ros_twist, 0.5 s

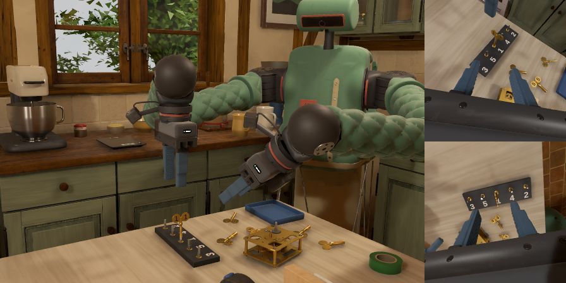R 1007 -141 158, 0 0 -100, -60 -80 0, 50. L 1018 -3 148, -13 -72 -68, -98 18 0, 51. Camera 1789 287 411, -90 -40 -19, -41 91 2

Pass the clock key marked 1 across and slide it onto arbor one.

finished: true
